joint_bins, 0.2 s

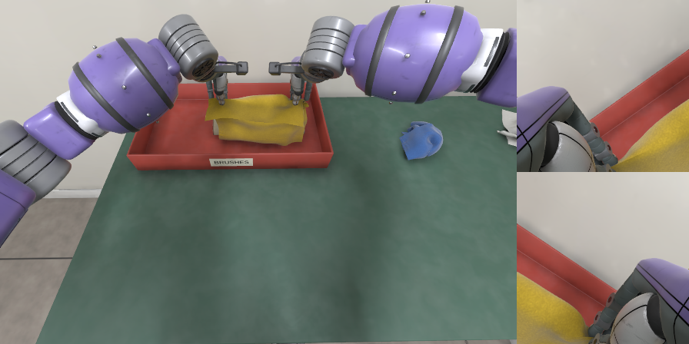R joints 107 33 -98 93 44 -63 74, 618 -95 178, 10 0 -100, 100 -1 10, 0, tips 16 37 125, 21 51 126, 6 51 125, -13 47 122. L joints 82 29 -61 92 30 -76 53, 620 92 178, 10 0 -100, -100 1 -10, 0, tips 15 -35 124, 21 -49 125, 5 -50 126, -13 -47 122. Torso joints 470. Base. Head 0 56. Camera 139 0 546, 56 0 -83, 0 -100 0

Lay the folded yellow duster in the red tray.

124 130 127 132 128 128 128 0 128 128 128 128 128 128 128 128 128 128 128 128 122 129 128 133 127 125 131 0 128 128 128 128 128 128 128 128 128 128 128 128 128 128 128 128 128 128
